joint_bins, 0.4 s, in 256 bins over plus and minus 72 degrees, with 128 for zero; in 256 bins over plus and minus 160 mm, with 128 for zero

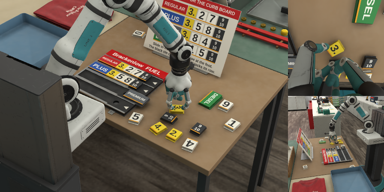R joints 27 31 114 2 35 118, 488 -217 55, 1 1 -100, -83 -55 -2, 61, tips 0 -43 147, -20 7 93, 22 29 146, -22 29 146, 13 4 121. Torso joints 665. Base. Camera -823 -895 1280, 65 42 -63, 54 -84 0

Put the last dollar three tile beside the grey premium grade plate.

129 131 127 128 127 133 99 128 128 128 128 128 128 128 128 128 128 128 128 128 128 128 128 128 128 128
